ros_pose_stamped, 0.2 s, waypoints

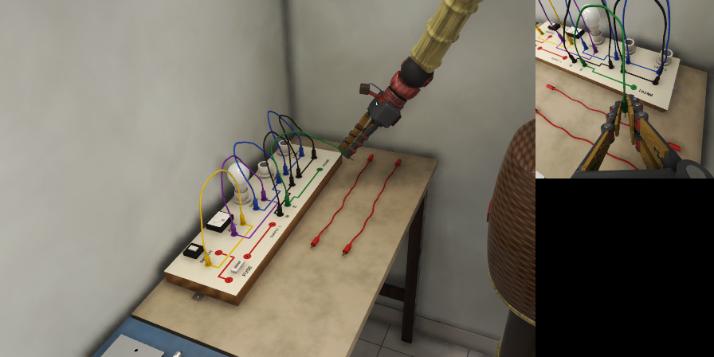R 597 -194 115, 56 27 -78, 44 -90 0, 11. Base. Camera 145 1004 878, 43 -71 -55, -88 -46 -9
pose: {position: {x: 0.5968, y: -0.1942, z: 0.1155}, orientation: {x: -0.919, y: -0.215, z: -0.321, w: 0.073}}
gripper: {position: 0.0113}
base: {forward: 0.0000, left: 0.0000, turn_left: 0.000}

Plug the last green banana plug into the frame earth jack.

pose: {position: {x: 0.6048, y: -0.1902, z: 0.1131}, orientation: {x: -0.888, y: -0.145, z: -0.430, w: 0.073}}
gripper: {position: 0.0000}
base: {forward: 0.0001, left: 0.0000, turn_left: 0.000}
